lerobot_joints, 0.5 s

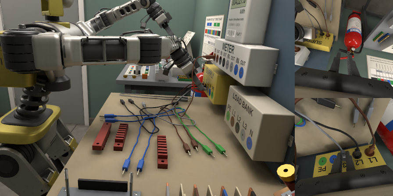R joints 91 -14 -93 57 55 -79 79, 576 124 88, 62 -5 -78, 8 100 -1, 12. L joints 135 72 -109 112 89 -75 35, 482 326 266, 64 -5 -77, 8 100 0, 21. Torso joints 355. Base. Camera 306 -764 334, 5 95 -32, 100 -4 4
{"right_j1.pos": 90.9, "right_j2.pos": -14.3, "right_j3.pos": -93.2, "right_j4.pos": 56.5, "right_j5.pos": 54.6, "right_j6.pos": -79.2, "right_j7.pos": 79.5, "right_grip.pos": 11, "left_j1.pos": 135.3, "left_j2.pos": 72.0, "left_j3.pos": -108.8, "left_j4.pos": 111.6, "left_j5.pos": 88.8, "left_j6.pos": -75.1, "left_j7.pos": 35.4, "left_grip.pos": 19, "t1.pos": 355.0, "forward.pos": 0.0, "left.pos": 0.0, "turn_left.pos": 0.0}

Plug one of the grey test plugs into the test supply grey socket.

{"right_j1.pos": 90.3, "right_j2.pos": -16.1, "right_j3.pos": -92.8, "right_j4.pos": 50.0, "right_j5.pos": 54.5, "right_j6.pos": -76.4, "right_j7.pos": 75.5, "right_grip.pos": 0, "left_j1.pos": 135.0, "left_j2.pos": 71.9, "left_j3.pos": -108.9, "left_j4.pos": 111.2, "left_j5.pos": 88.9, "left_j6.pos": -74.8, "left_j7.pos": 35.2, "left_grip.pos": 19, "t1.pos": 354.9, "forward.pos": -0.1, "left.pos": 0.0, "turn_left.pos": 0.0}
